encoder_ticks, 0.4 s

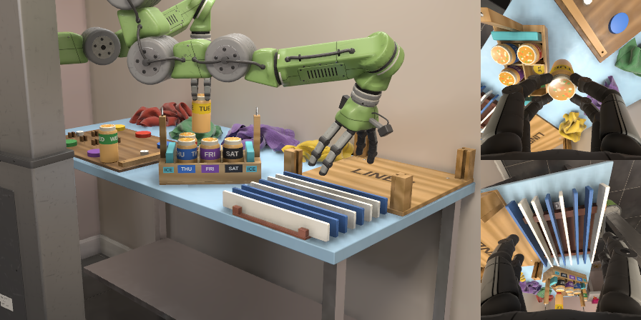R joints 70 15 66 18 130 152 -112, 290 -607 156, 11 33 -94, -95 31 0, 126, tips 18 -74 147, 18 74 147, -18 74 147, -18 -74 147. L joints -30 7 72 36 114 154 1, 501 -47 216, 0 1 -100, 81 58 1, 25, tips 19 21 146, 18 -20 145, -18 -20 146, -18 23 146. Torso joints 768. Base. Camera -930 -1179 532, 79 55 -27, 57 -82 0
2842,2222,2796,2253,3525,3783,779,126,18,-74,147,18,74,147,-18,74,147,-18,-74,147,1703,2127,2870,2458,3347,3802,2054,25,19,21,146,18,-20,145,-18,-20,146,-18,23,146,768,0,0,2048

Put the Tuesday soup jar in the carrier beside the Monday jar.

2842,2219,2799,2252,3524,3784,778,126,18,-74,147,18,74,147,-18,74,147,-18,-74,147,1601,2137,2818,2505,3344,3812,2154,10,18,-5,133,20,17,125,-16,18,124,-16,-17,125,769,0,0,2048
